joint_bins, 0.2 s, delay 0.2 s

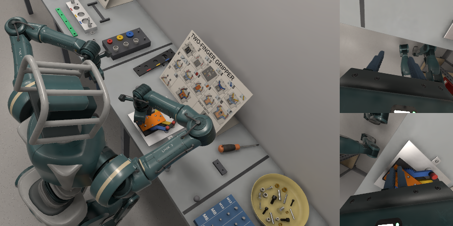R joints 111 19 -111 115 -76 70 143, 354 -30 849, 0 0 -100, 80 59 0, 8. L joints 110 64 -98 133 -77 91 -126, 326 225 906, 0 0 -100, -26 -97 0, 65. Torso joints 279. Base. Camera -166 -463 1995, 47 27 -84, 65 -75 13

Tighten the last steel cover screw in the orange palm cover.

128 128 128 128 128 128 133 53 128 128 128 128 128 128 128 151 128 128 128 128
